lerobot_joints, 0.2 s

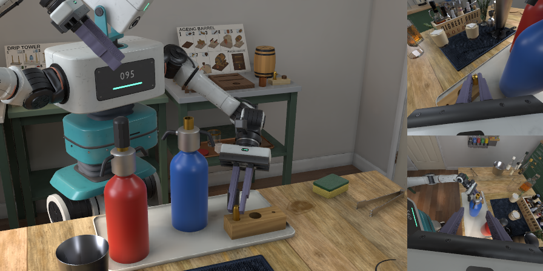R joints 144 62 -85 112 -50 85 13, 356 -161 440, 42 51 -75, 78 -63 0, 66. L joints 48 29 -46 97 -117 61 -10, 582 18 76, 43 -64 -64, -83 -55 0, 17. Torso joints 394. Base. Camera 1322 -760 700, -69 62 -37, 67 74 0
{"right_j1.pos": 144.1, "right_j2.pos": 62.4, "right_j3.pos": -85.5, "right_j4.pos": 111.5, "right_j5.pos": -50.5, "right_j6.pos": 84.7, "right_j7.pos": 12.8, "right_grip.pos": 52, "left_j1.pos": 48.2, "left_j2.pos": 29.4, "left_j3.pos": -45.8, "left_j4.pos": 97.3, "left_j5.pos": -116.8, "left_j6.pos": 61.0, "left_j7.pos": -10.4, "left_grip.pos": 13, "t1.pos": 394.1, "forward.pos": 0.0, "left.pos": 0.0, "turn_left.pos": 0.0}

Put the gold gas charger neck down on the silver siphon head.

{"right_j1.pos": 144.1, "right_j2.pos": 62.5, "right_j3.pos": -85.5, "right_j4.pos": 111.5, "right_j5.pos": -50.5, "right_j6.pos": 84.8, "right_j7.pos": 12.8, "right_grip.pos": 52, "left_j1.pos": 51.9, "left_j2.pos": 29.3, "left_j3.pos": -44.8, "left_j4.pos": 98.6, "left_j5.pos": -115.3, "left_j6.pos": 64.8, "left_j7.pos": -8.1, "left_grip.pos": 9, "t1.pos": 394.1, "forward.pos": 0.0, "left.pos": 0.0, "turn_left.pos": 0.0}
